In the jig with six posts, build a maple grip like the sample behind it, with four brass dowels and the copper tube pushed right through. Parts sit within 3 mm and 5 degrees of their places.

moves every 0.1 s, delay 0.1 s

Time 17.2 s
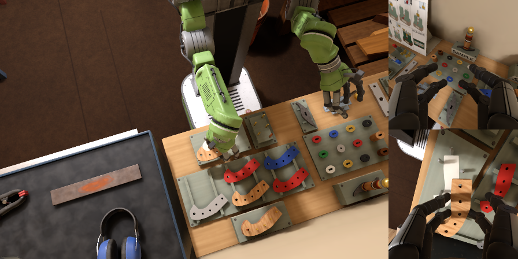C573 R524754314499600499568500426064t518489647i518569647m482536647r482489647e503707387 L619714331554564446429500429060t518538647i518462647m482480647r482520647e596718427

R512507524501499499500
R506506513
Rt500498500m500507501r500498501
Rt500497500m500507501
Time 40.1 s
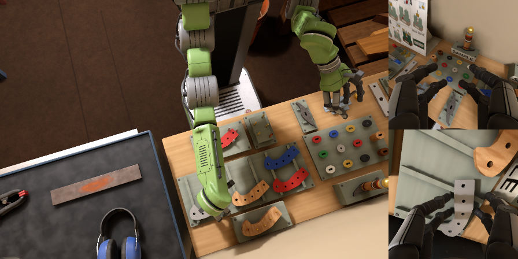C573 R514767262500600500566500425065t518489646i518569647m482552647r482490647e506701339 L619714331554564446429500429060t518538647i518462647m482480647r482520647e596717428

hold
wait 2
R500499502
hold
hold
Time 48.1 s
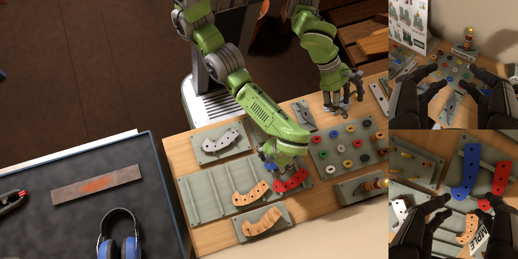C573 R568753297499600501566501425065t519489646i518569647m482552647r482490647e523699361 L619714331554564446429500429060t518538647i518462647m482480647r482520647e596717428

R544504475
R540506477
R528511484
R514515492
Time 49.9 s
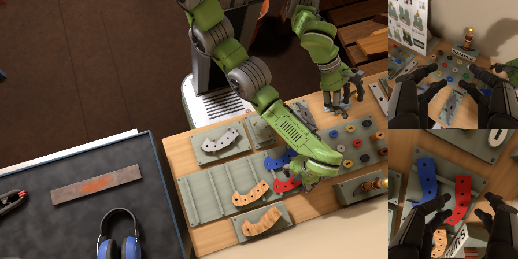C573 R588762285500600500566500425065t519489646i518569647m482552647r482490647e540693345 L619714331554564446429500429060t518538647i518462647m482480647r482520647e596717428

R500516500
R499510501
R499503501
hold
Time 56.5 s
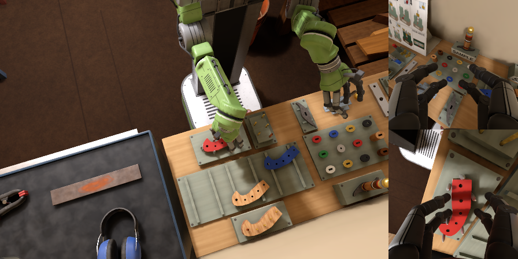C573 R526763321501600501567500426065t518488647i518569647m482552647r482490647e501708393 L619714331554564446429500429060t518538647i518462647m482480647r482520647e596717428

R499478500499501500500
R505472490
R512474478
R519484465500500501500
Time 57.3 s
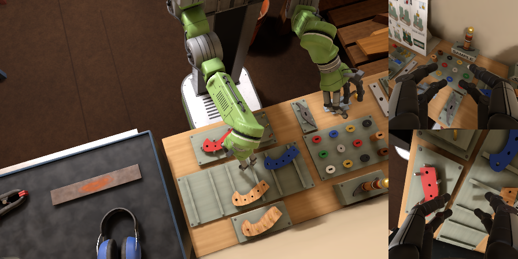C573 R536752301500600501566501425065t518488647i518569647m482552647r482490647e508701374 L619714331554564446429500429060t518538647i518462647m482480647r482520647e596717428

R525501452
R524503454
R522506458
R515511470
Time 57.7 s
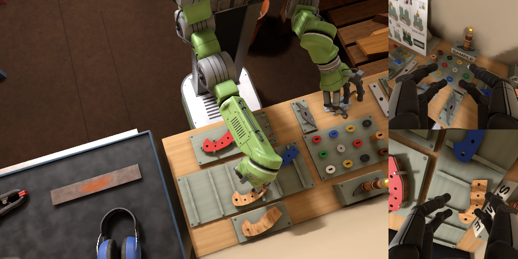C573 R546753281500600502566501425065t518488647i518569647m482552647r482490647e517697354 L619714331554564446429500429060t518538647i518462647m482480647r482520647e596717428

R508515484
R502512495
hold
hold
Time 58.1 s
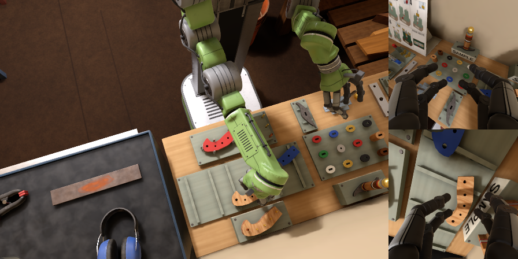C573 R550758274500600501566501425065t518488647i518569647m482552647r482490647e520696346 L619714331554564446429500429060t518538647i518462647m482480647r482520647e596717428

R500500501
R501502500
R502509500
R503516499
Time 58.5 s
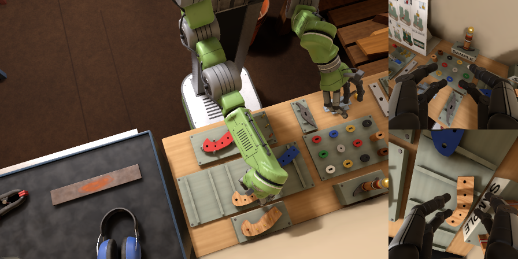C573 R550759274500600500566500425065t518488647i518569647m482552647r482490647e521697345 L619714331554564446429500429060t518538647i518462647m482480647r482520647e596717428

R502518500
R501516501
R500509501
R499503501
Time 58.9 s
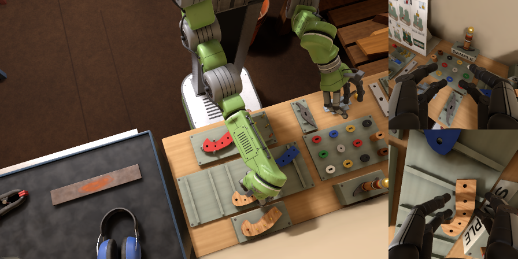C573 R551766274500600501566501425065t518488647i518569647m482552647r482490647e521699345 L619714331554564446429500429060t518538647i518462647m482480647r482520647e596717428

hold
hold
Rm500491500
Rm500485500
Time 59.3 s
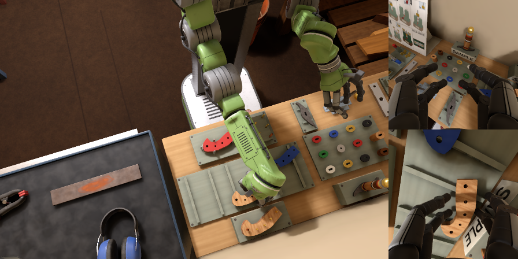C573 R551766274500600500566500425065t518488647i518569647m482550647r482490647e521699345 L619714331554564446429500429060t518538647i518462647m482480647r482520647e596717428

Rm500486500
hold
hold
Rm500494499r500500499
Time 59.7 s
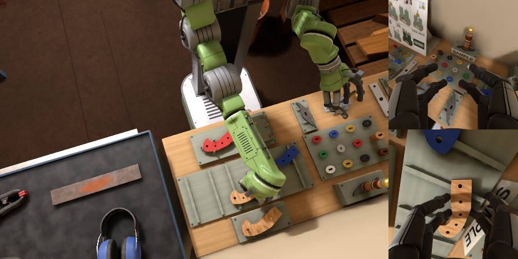C573 R551766274500600500566500425065t518488647i518569647m482539647r482490647e521699345 L619714331554564446429500429060t518538647i518462647m482480647r482520647e596717428

Rm500492498
Rm500491498r500501498
Rt501501500m500491498r500503498
Rt501502499r500505498
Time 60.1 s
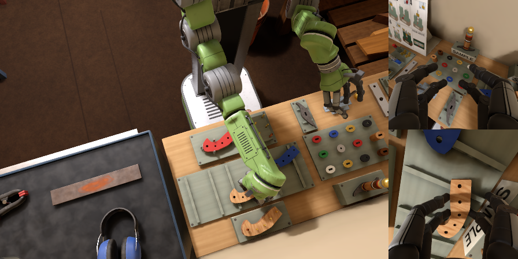C573 R551766274500600500566500425066t518488647i518569647m482536646r482488646e521699345 L619714331554564446429500429060t518538647i518462647m482480647r482520647e596717428

Rt501504499m500493500r500507499
hold
R500498501
R500490501
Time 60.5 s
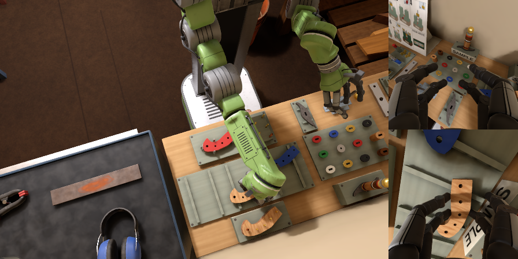C573 R551766274500600500566500425064t519489647i518569647m482537647r482490647e521699345 L619714331554564446429500429060t518538647i518462647m482480647r482520647e596717428

R499482503
R495473510
R489471520
R482480533
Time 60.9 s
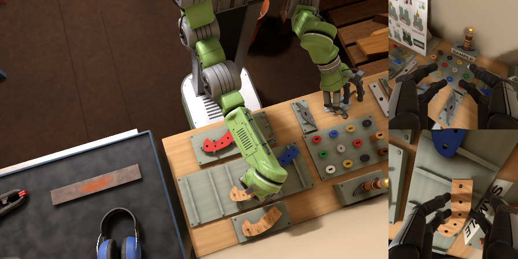C573 R549758276500600500566500425064t519490647i518569647m482537647r482490647e520697347 L619714331554564446429500429060t518538647i518462647m482480647r482520647e596717428

R477491543501499500500
R475498549
R474499549
R474501549502499501500e481509544
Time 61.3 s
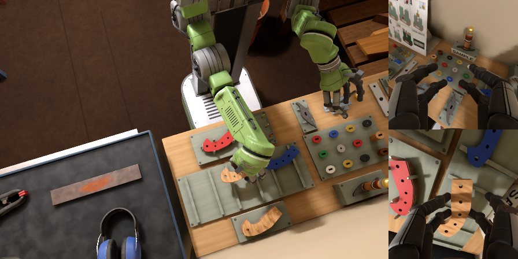C573 R539754296501600500567499426064t519490647i518569647m482537647r482490647e511701367 L619714332554564446429500429060t518538647i518462647m482480647r482520647e596717428

R475501548e482513543 Le500500499
R476501546e483514541 Le500499500
R477501543
R482504534
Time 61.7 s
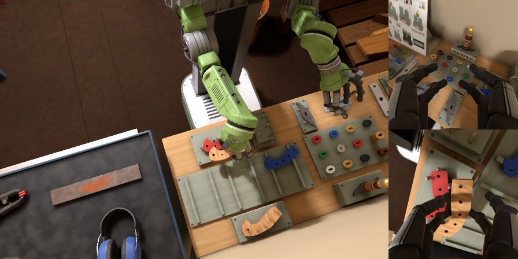C573 R531755312500600500568500427064t519490647i518569647m482537647r482490647e506705381 L619714331554564446429500429060t518538647i518462647m482480647r482520647e596717428

R488507524
R494505512
hold
R499500501501499501500
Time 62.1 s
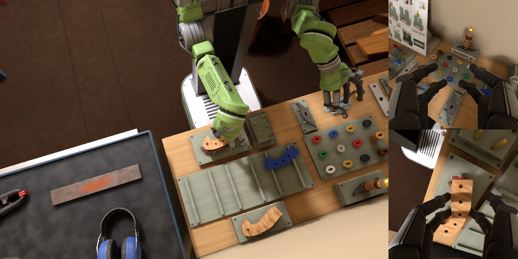C573 R527757320500600501568501427064t519490647i518569647m482537647r482490647e502706391 L619714332554564446429500429060t518538647i518462647m482480647r482520647e596717428

hold
hold
hold
hold
hold
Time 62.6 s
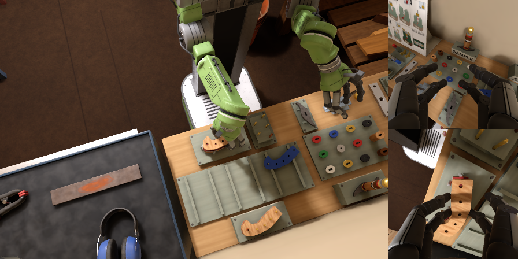C573 R527757320499600502568502427064t519490647i518569647m482537647r482490647e502706391 L619714331554564446429500429060t518538647i518462647m482480647r482520647e596717428

R500500501
hold
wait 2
R499500502498500501500
R499502502497500502500
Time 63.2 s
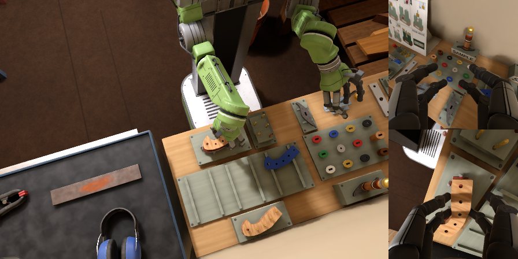C573 R527757320499600502568502427064t519490647i518569647m482537647r482490647e502706391 L619714331554564446429500429060t518538647i518462647m482480647r482520647e596717428

R499507502
R500511501
R500511501
R500508500
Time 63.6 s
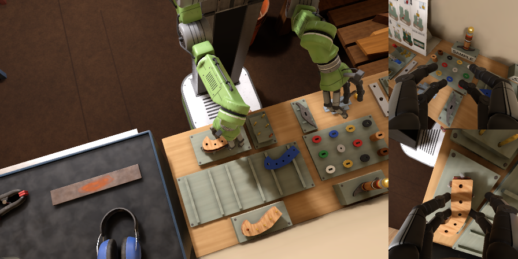C573 R527761321497600500568502427064t519490647i518569647m482537647r482490647e501708392 L619714331554564446429500429060t518538647i518462647m482480647r482520647e596717428

R501504500
R502501500
hold
R501500501t499499500m500501500r500501499
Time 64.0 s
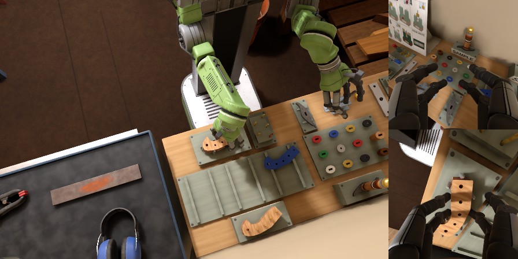C573 R527762320497600499568502427064t519490647i518569647m482535647r482490647e502708392 L619714331554564446429500429060t518538647i518462647m482480647r482520647e596717428

Rt498498500m500504500r500500499
Rt499498500m500507500r500498500
Rm500502500r500499500
Rm500511500
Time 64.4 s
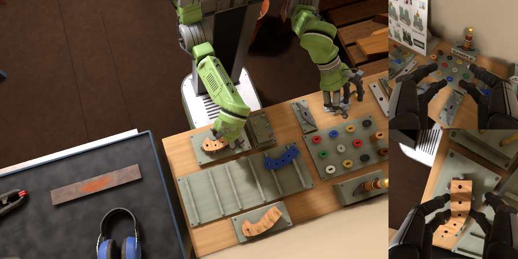C573 R527762320497600499568502427065t518488647i518569647m482538647r482490646e502708392 L619714331554564446429500429060t518538647i518462647m482480647r482520647e596717428

Rm500514500
hold
Rr500501500
hold
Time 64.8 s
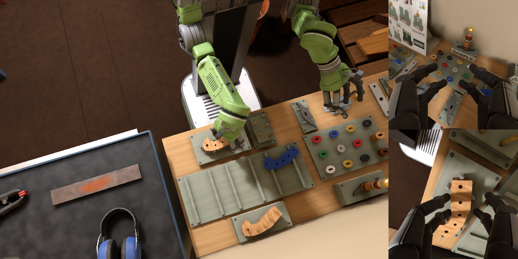C573 R527762320497600500568502427065t518488647i518569647m482552647r482489647e502708392 L619714331554564446429500429060t518538647i518462647m482480647r482520647e596717428

Rr500502500
Rr500503500
Rr500504500
Rr500505499
Rr500505498
Rr500502498
hold
Rr500501497
hold
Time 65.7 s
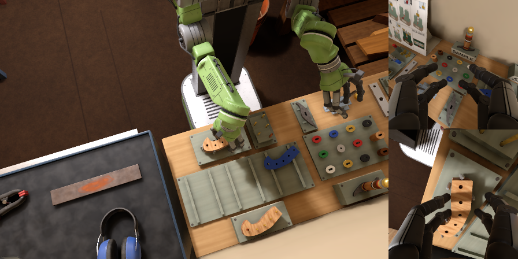C573 R527762321497600500568502427065t518488646i518569647m482552647r482490646e501708392 L619714331554564446429500429060t518538647i518462647m482480647r482520647e596717428

R498498502
R497494503r500503500
R497485503500501499500r500504501
R497475500500502498500r500501502
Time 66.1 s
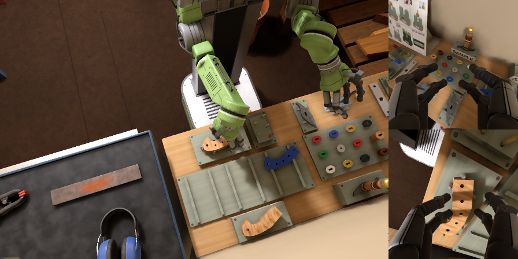C573 R526759321498600499568501427065t518488646i518569647m482552647r482492645e501707393 L619714331554564446429500429060t518538647i518462647m482480647r482520647e596717428

R487468490499503499500r500499501
R476468480499503501500
R467472471498502502500
R462476467497501503500r500499500
